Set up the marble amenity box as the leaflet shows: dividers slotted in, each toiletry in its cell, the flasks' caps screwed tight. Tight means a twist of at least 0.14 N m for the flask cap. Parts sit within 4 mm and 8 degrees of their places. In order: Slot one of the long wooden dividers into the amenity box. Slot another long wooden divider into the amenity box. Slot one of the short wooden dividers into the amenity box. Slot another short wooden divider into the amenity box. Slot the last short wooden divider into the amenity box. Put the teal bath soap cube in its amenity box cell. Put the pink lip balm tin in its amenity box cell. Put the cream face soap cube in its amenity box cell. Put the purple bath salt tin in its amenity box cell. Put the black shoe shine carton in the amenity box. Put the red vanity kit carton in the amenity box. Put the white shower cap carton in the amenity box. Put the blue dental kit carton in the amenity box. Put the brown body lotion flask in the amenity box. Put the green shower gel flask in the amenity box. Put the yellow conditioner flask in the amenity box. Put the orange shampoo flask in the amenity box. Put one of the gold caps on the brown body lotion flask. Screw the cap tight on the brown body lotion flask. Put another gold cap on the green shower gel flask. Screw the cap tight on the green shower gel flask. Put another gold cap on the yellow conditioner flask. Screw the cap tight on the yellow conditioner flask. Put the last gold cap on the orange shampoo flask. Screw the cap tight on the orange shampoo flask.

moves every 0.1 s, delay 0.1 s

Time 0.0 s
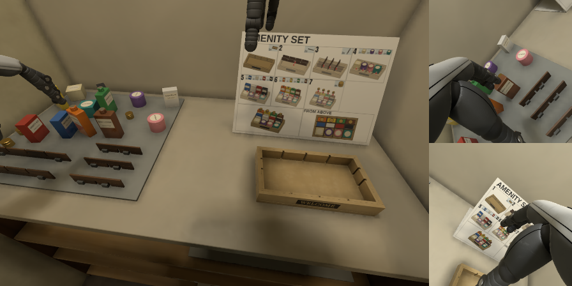C544 R516512328500600500530500595096t515488623i521606624m504606625e567488267 L415544320500600500470500405096t515512623i521394624m504394625e368543258 E518544

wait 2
R500501500 L500501500
Re501498500 Le499497497
Re502496499 Le499495494
Re502494499 Le499493493
Re503493499 L500501500e499493492
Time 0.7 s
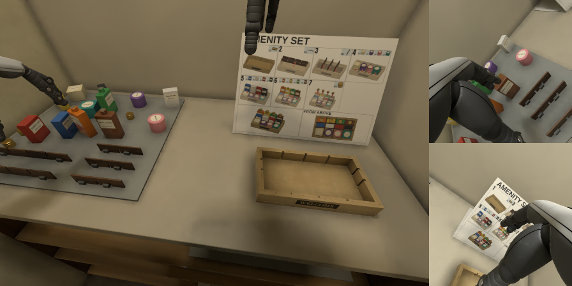C544 R516514329500600500530500595096t515488623i521606624m504606625e568488268 L415546321500600500470500405096t515512623i521394624m504394625e368543257 E518544

R500501501e503492499 Le498491491
Re503492499 Le498489490
Re503491499 Le498488490
Re503489498 Le498487489
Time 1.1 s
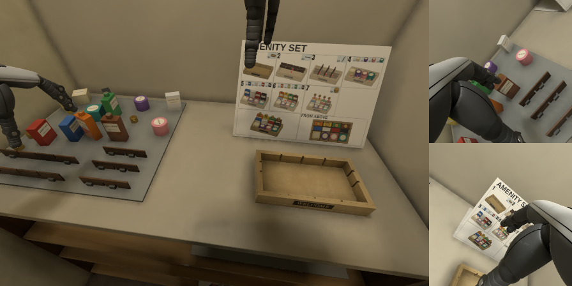C544 R517520332500600500530500595096t515488623i521606624m504606625e570491270 L416552324500600500470500405096t515512623i521394624m504394625e368545256 E518544

R500501500e503489498 Le498486488
Re503489499 Le498485488
Re503488498 Le498483488
Re502488498 Le498483489
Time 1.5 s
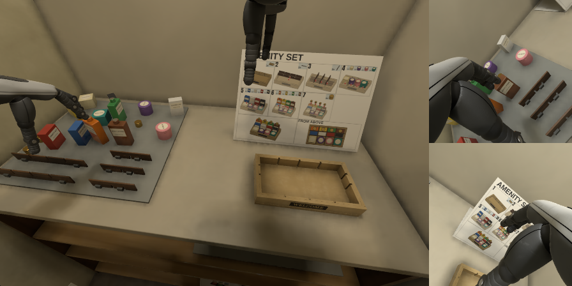C544 R518529335500600500530500595096t515488623i521606624m504606625e572494273 L417561327500600500470500405096t515512623i521394624m504394625e369547255 E518544

Re502489499 Le498485490
Re502488499 Le499483490
Re501487498 Le498480490
Re501489499 Le498482491
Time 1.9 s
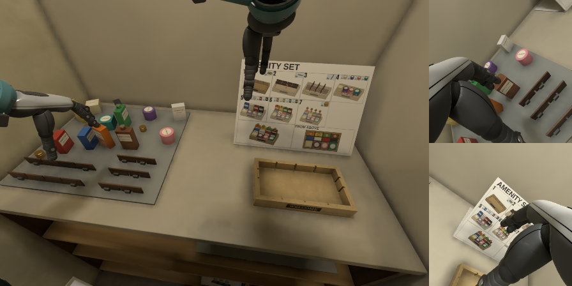C544 R519538339500600500530500595096t515488623i521606624m504606625e573498276 L418570330500600500470500405096t515512623i521394624m504394625e369548254 E518544

R500500500e501489499 Le499483492
Re501488499 Le499481492
Re501487499 Le498478492
Re500487499 Le498478493
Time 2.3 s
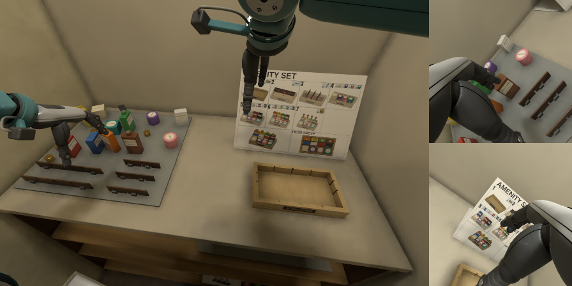C544 R520547342500600500530500595096t515488623i521606624m504606625e575502278 L419579333500600500470500405096t515512623i521394624m504394625e370549254 E518544

R500500500e500487499 Le498479494
Re500487499 Le499479495
Re500488499 Le499480496
Re500491499 Le499483497
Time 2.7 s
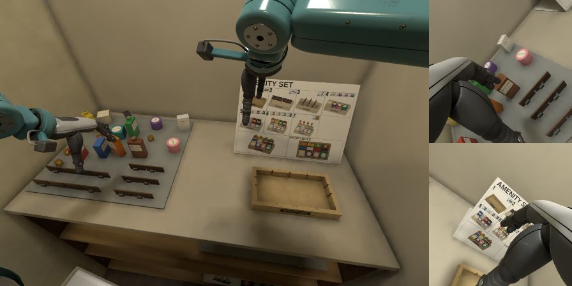C544 R521556345500600500530500595096t515488623i521606624m504606625e575506281 L420589336500600500470500405096t515512623i521394624m504394625e370550255 E518544

R500500500e500493499 L500499500e499486498
R500499500e500494500 Le499489499
Re500494499 Le500491499
hold
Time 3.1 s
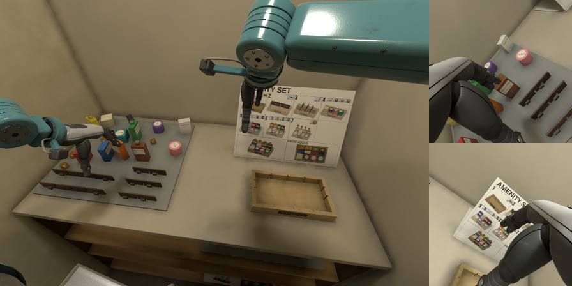C544 R521562346500600500530500595096t515488623i521606624m504606625e576509282 L420594337500600500470500405096t515512623i521394624m504394625e370550256 E518544

Re500497500 Le500495499
hold
hold
hold
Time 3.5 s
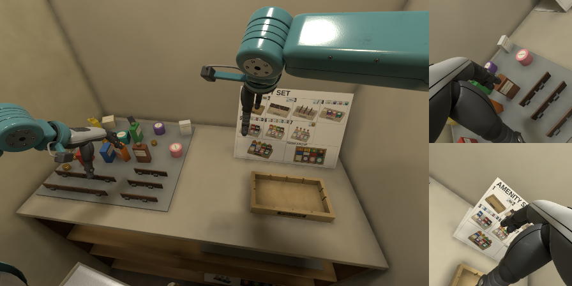C544 R522564346500600500530500595096t515488623i521606624m504606625e576511282 L421596338500600500470500405096t515512623i521394624m504394625e370551256 E518544

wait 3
Li501500500
Li502500500m501500500
Lm502500500
Li502500500
hold
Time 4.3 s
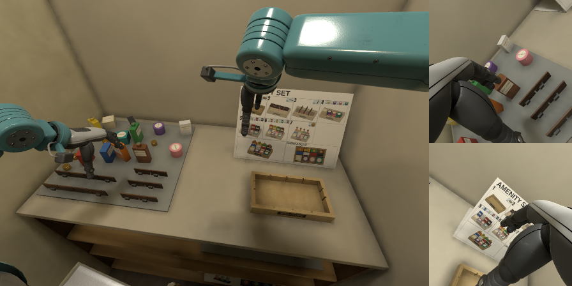C544 R522564346500600500530500595096t515488623i521606624m504606625e576511282 L421596338500600500470500405096t515512623i524395624m506394625e370551256 E518544

hold
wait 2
R500497500e501506502 L500497500e500504498
R499490500e503516505 L499490499e504511498
R500482500e502521506 L500482499e508513498
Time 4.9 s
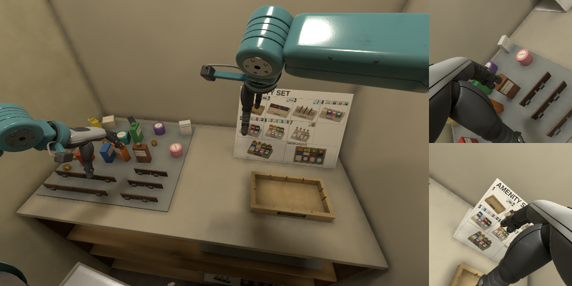C544 R521563346500600500530500595096t515488623i521606624m504606625e577515283 L420595338500600500470500405096t515512623i524395624m506394625e371554256 E518544

R501476500e499518505 L501476500e509508500
R501476500e496515503 L500476500e509503502
R500481500e493516502 L500480500e509502502
R499489500e491519501 L500487501e509503501
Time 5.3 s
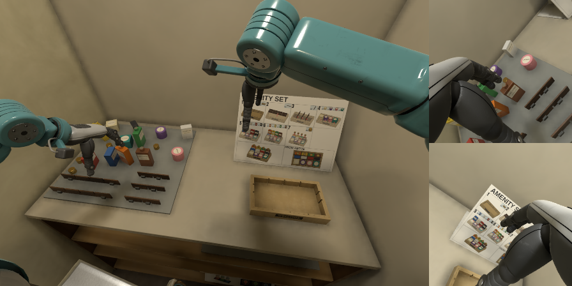C544 R522562348499600500530500595096t515488623i521606624m504606625e576530287 L421595340500600500470500405096t515512623i524395624m506394625e375565258 E518544

R500496500e492520501 Le508506500
Re496513500
hold
hold
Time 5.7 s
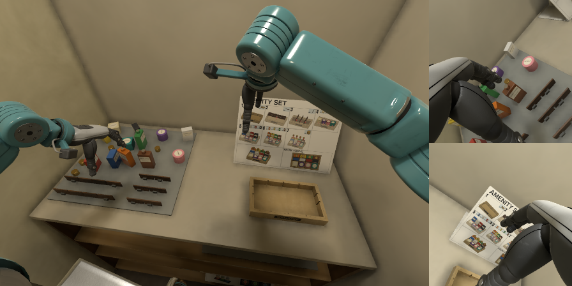C544 R522563349500600500530500595096t515488623i521606624m504606625e574538287 L421596340500600500470500405096t515512623i524395624m506394625e377570259 E518544

hold
hold
R500496500e495504500 L500495500e503501500
R500488500e490506499 L500488500e505497501
R500480500e486503498 L500480500e505491501
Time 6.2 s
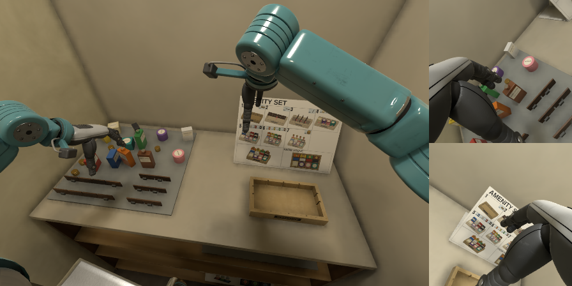C544 R522563349500600500530500595096t515488623i521606624m504606625e572540287 L421596341500600500470500405096t515512623i524395624m506394625e378571259 E518544

R500476500e484499497 L500476499e504486502
R500477500e484497497 L500476500e504485502
R500482500e485498496 L500481500e504486500
R500490500e485504496 L500490500e504492499
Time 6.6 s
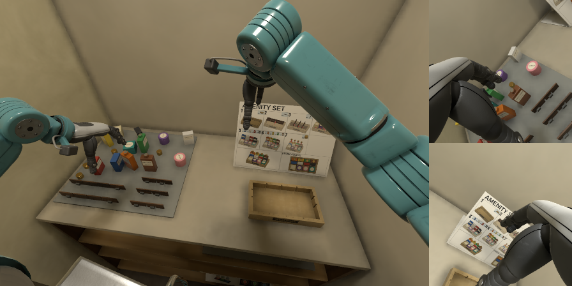C544 R523562350499600500530500595096t515488623i521606624m504606625e566548287 L422595342500600500470500405096t515512623i524395624m506394625e381573261 E518544

Re489507497 L500497500e503498500
hold
hold
hold
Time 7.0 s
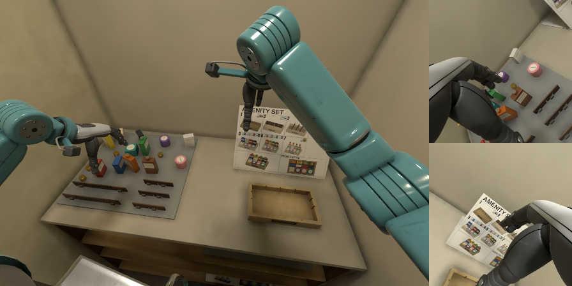C544 R523564351500600500530500595096t515488623i521606624m504606625e564553287 L422596342500600500470500405096t515512623i524395624m506394625e382576261 E518544

hold
L500499500
R500494500e493500499 L500494500e501496500
R500485500e487496497 L500485500e502489500
R499478500e484490496 L500478500e502482501
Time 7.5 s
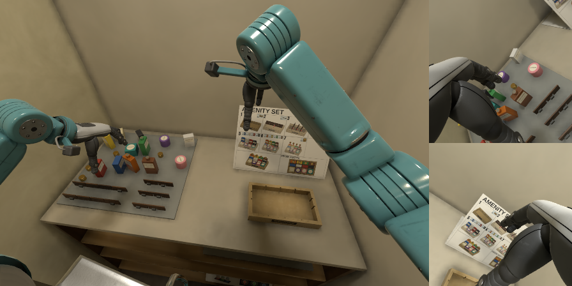C544 R523563351500600500530500595096t515488623i521606624m504606625e561554286 L422596342500600500470500405096t515512623i524395624m506394625e382575262 E518544

R500476499e485486496 L500476500e501479501
R500478500e486486496 L500477500e501479501
R500484501e487490495 L500483500e502482499
R500493501e487498496 L500492500
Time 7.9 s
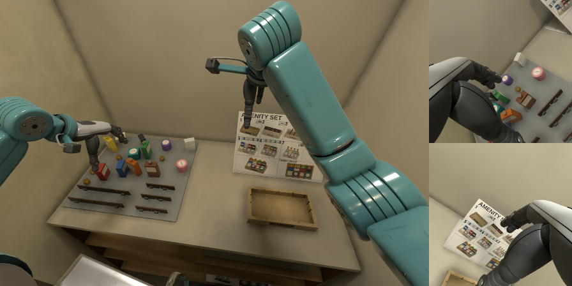C544 R523563352500600500530500595096t515488623i521606624m504606625e555558285 L422595343500600500470500405096t515512623i524395624m506394625e383576263 E518544

Re493503497
hold
R500499500
hold
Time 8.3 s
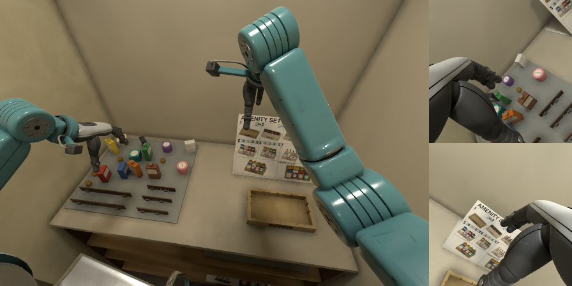C544 R523564352500600500530500595096t515488623i521606624m504606625e553560285 L422596343500600500470500405096t515512623i524395624m506394625e383577263 E518544

hold
B498502502
B490509509
B479519518
B469529528
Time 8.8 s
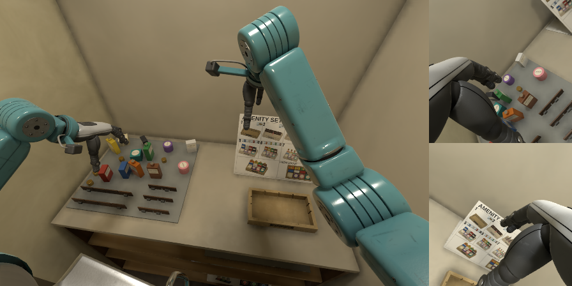C544 R523564352499600500530500595096t515488623i521606624m504606625e550560283 L422596343500600500470500405096t515512623i524395624m506394625e379577260 E518544

B462535534
B459538537
B459537536
B464533532
